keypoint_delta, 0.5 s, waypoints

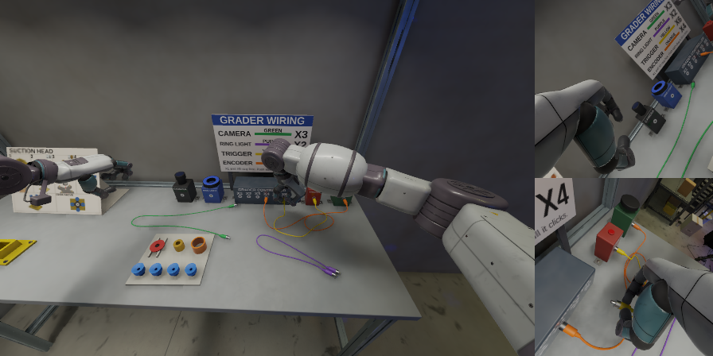R 67 513 549, -34 94 8, 94 34 -1, 0, tips 24 42 133, 28 69 135, 9 55 79. L -506 370 490, -1 91 42, -47 37 -81, 17, tips 24 -32 133, 25 -85 135, 8 -54 93. Base. Camera 1491, 0 57 82, 100 0 0

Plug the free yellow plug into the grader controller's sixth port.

R519559544479489489485496482t502512495i502490495m500500500 L500500500502498504498501496t500500500i500500500m500500500
